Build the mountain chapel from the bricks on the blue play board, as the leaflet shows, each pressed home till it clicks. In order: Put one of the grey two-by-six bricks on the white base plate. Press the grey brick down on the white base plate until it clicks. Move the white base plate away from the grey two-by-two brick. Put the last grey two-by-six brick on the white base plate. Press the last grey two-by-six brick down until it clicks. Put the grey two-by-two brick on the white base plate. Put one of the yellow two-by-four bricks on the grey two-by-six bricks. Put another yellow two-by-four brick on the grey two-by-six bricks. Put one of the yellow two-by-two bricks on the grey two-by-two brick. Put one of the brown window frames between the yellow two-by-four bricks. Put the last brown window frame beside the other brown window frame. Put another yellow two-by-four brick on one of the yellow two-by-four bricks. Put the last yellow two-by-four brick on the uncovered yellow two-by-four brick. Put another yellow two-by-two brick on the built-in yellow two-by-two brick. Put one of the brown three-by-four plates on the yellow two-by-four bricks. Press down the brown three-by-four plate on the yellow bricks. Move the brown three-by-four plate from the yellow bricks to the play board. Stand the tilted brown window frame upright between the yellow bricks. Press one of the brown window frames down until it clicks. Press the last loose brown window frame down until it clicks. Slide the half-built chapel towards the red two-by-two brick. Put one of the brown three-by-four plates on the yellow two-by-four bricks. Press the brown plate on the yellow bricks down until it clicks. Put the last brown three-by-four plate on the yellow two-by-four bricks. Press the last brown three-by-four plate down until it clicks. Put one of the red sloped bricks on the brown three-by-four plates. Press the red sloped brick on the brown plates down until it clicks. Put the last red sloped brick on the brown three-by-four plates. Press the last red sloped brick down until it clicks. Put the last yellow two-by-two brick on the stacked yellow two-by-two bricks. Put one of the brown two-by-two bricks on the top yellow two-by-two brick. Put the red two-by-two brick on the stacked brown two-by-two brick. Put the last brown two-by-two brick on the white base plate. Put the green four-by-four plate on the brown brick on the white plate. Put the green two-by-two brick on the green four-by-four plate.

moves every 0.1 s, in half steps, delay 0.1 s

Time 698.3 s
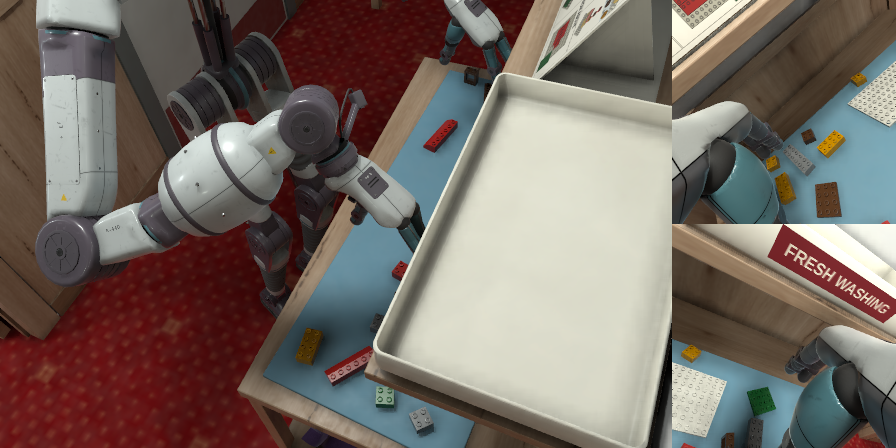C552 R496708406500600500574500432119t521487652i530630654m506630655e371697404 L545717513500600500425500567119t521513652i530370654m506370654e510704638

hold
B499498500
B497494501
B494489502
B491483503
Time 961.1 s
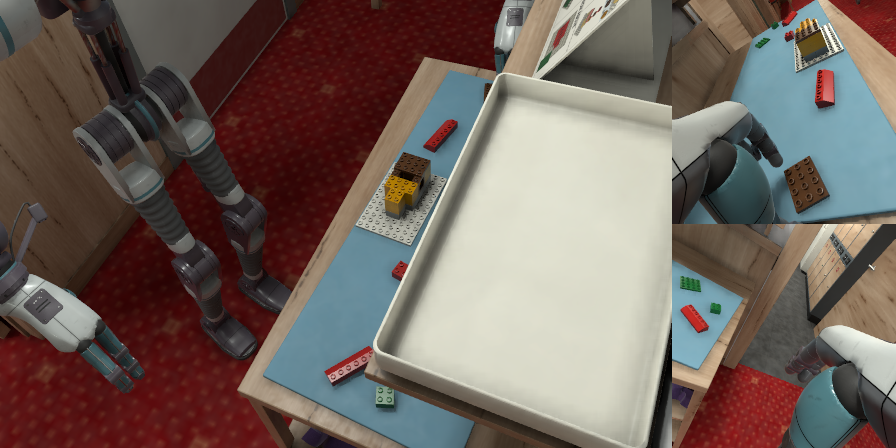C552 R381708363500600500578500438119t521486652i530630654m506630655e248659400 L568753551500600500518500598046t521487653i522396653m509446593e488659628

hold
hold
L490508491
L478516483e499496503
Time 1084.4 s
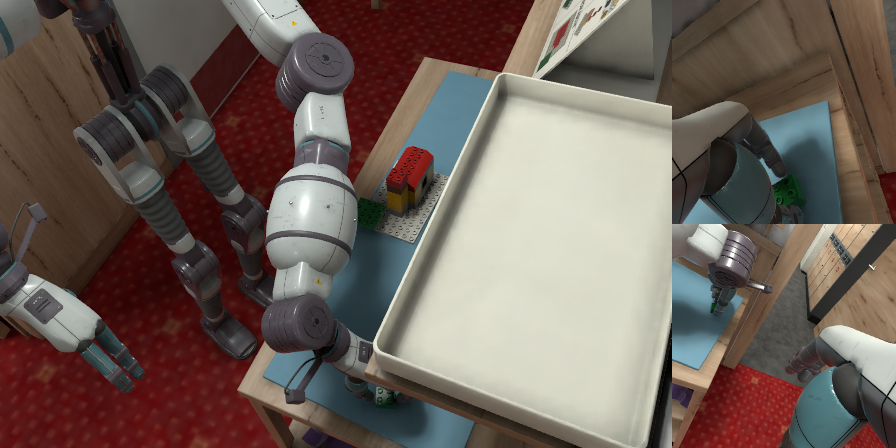C552 R381708363500600500578500438119t521486652i530630654m506630655e248659400 L489760360502600500400502508021t522470653i522413655m509445593e467679475

Lt500497500i501504500
Lt500496500i500504500
Li500504500
Lt500499500i500501500
Lt500492498i501508498m500500497
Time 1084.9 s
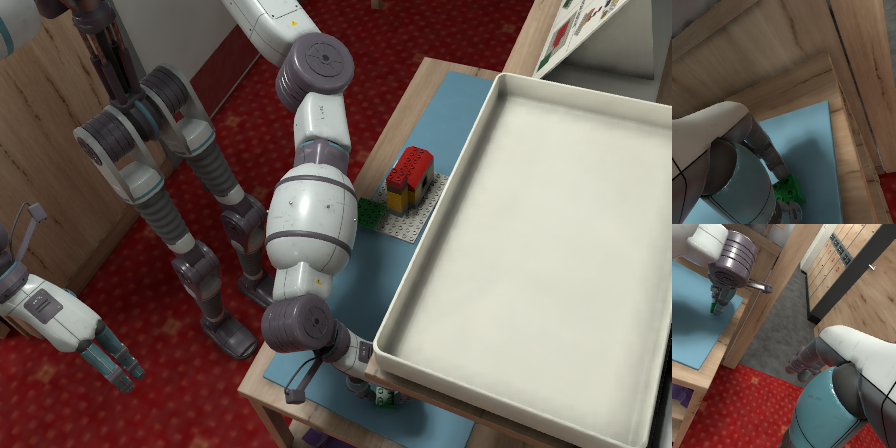C552 R381708363500600500578500438119t521486652i530630654m506630655e248659400 L489760360502600500400502508015t522467653i523418655m509445593e467679475

Lt501484496i502515496m500501496
L502496504t502481494i503518494
L500484515500504500500t502482495m500500496
L499474533500506500500t502481495i503519495m500500496e549496540
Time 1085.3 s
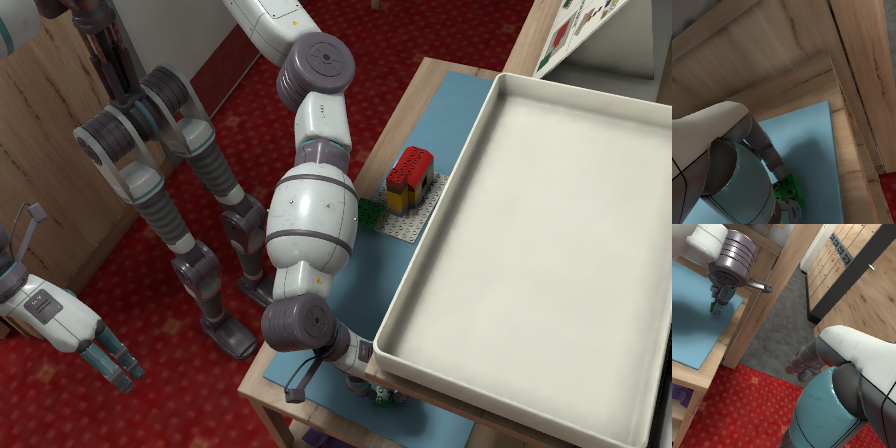C552 R381708363500600500578500438119t521486652i530630654m506630655e248659400 L489759361502600500400502508012t521465653i524419654m509446589e468679476

L499474564500510500500m500500496e570502568
L499480590500512500500m500500496e576510592
L497486606501512502500e574512603
L495490611501512502500m500500496e569508606
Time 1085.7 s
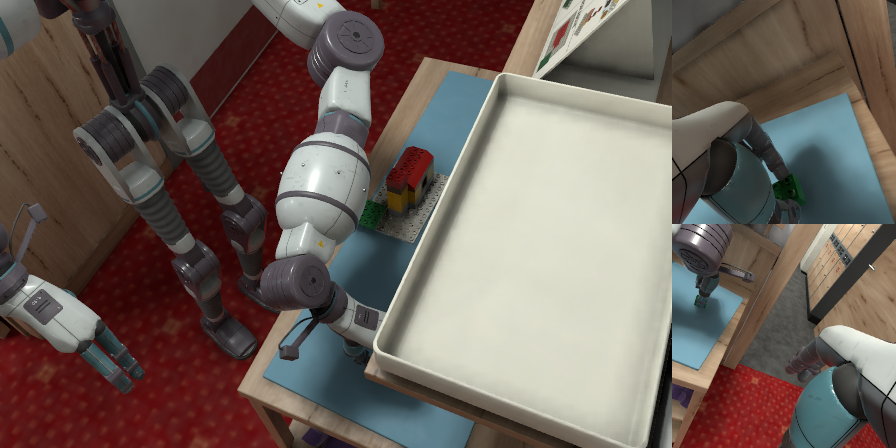C552 R382708363500600500578500438119t521486652i530630654m506630655e248659400 L489754376503600499401503516012t521465653i524419655m509446584e481680489

L495494611503512501500e562506606
L495492611503512503500m500500497e555502605
L495492611503514503500e549496605
L497490612503514501500m500499498e544492605
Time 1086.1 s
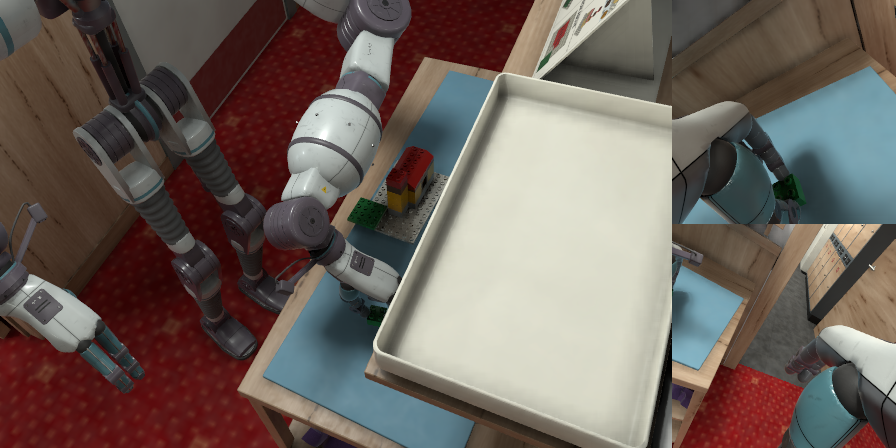C552 R381708363500600500578500438119t521486652i530630654m506630655e248659400 L488751399503600499403503525012t521465653i524419655m509446580e495681512

L497490610503512501500e540490605
L495490611502512504500e534486607
L497488610501512502500e531482609
L497486610503512501500e526476608
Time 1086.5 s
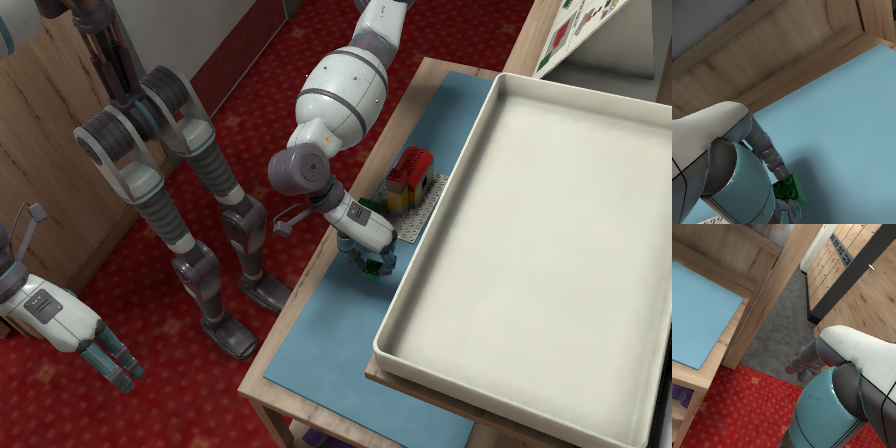C552 R382708363500600500578500438119t521486652i530630654m506630655e248659400 L487749423503600498406503534013t521465653i524419655m509445579e503679535

L493492612503514503500e522476608
L496490608501514502500e517472608
L496496599501512502500e511474602
L498498583503510501500e504476585
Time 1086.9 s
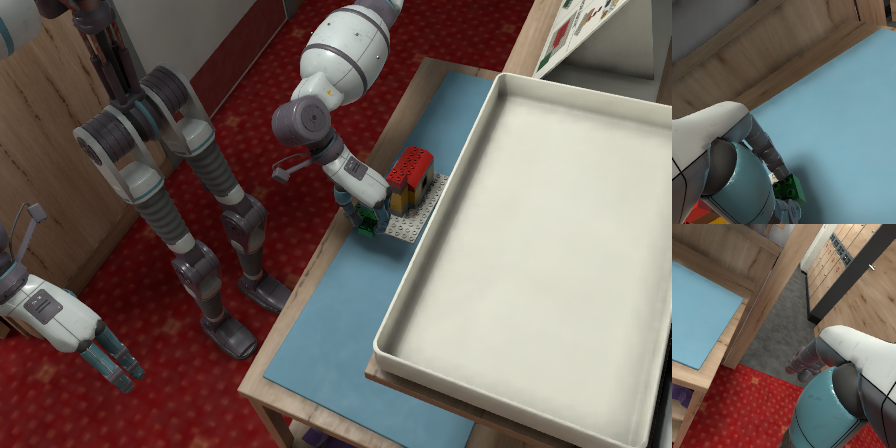C552 R381708363500600500578500438119t521486652i530630654m506630655e248659400 L486746448502600498410503544013t521465653i524419655m509445579e509672564

L497504560503506501500e500484561
L499510538501504502500
L500508515
hold
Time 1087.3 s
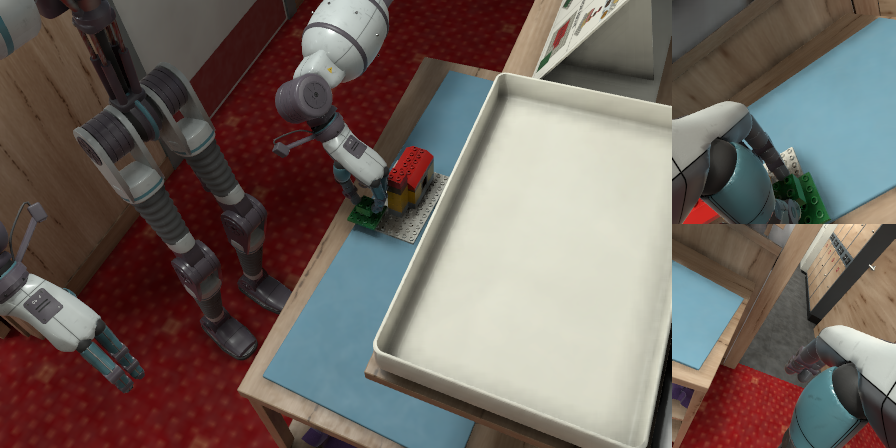C552 R381708363500600500578500438119t521486652i530630654m506630655e248659400 L485747458502600499412502547013t521465653i524419655m509445579e508670573

hold
hold
L498504501502498499500
L496508502501496497500
L496512502498494496500
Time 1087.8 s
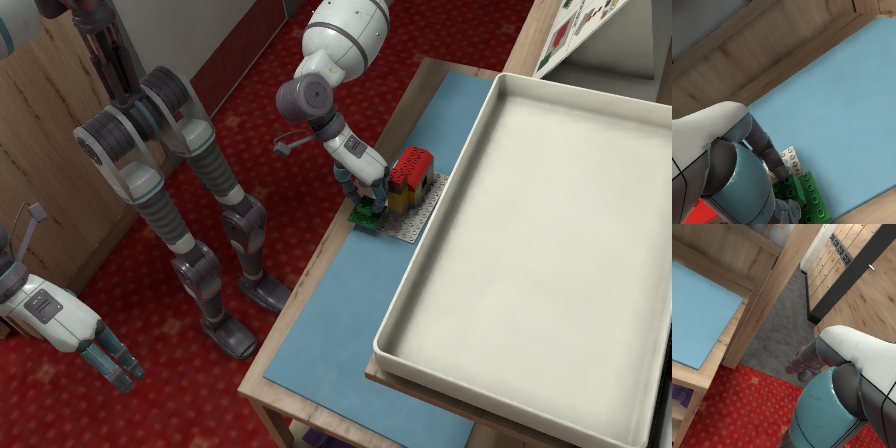C552 R381708363500600500578500438119t521486652i530630654m506630655e248659400 L485748457502600499412502547013t521465653i524419655m509445579e508670574

L497512503
L497510503501498497500t503481495i502519494m500499500
L501506502
L500508500
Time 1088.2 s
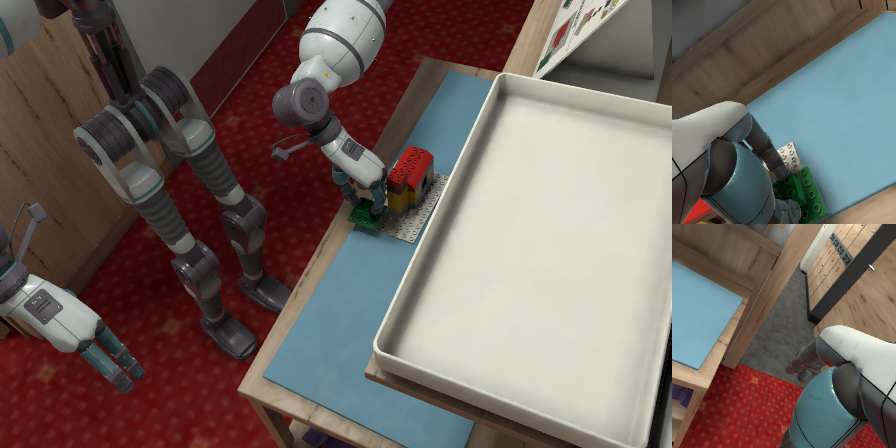C552 R381708363500600500578500438119t521486652i530630654m506630655e248659400 L485750458504600499411504544013t521465653i523419655m509445579e507673573

L500508500
hold
hold
L501510502499500503500
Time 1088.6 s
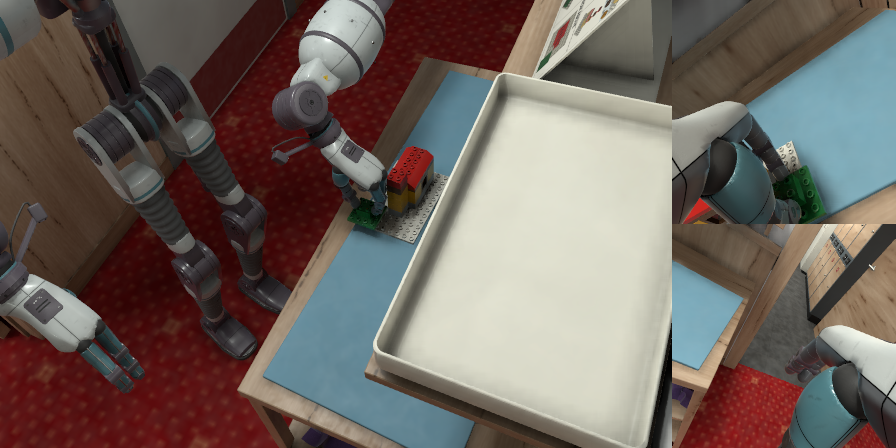C552 R381708363500600500578500438119t521486652i530630654m506630655e248659400 L485751458505600499411504544013t521465653i523419655m509444579e507673573

L503518501498502505500
L501522502
L500520500
L500522500
